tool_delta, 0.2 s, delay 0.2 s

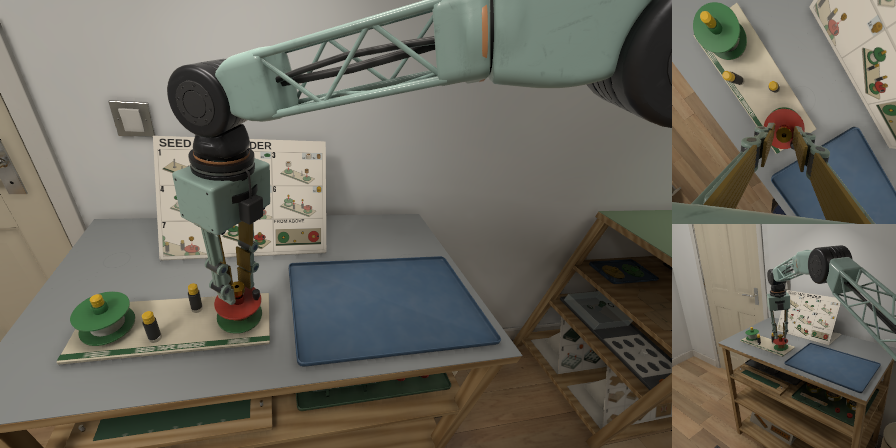R -144 449 430, 0 100 0, 50 0 86, 37. Base. Camera 560, 6 56 83, 99 -10 0

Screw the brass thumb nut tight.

R500500500500501496477 B500500500
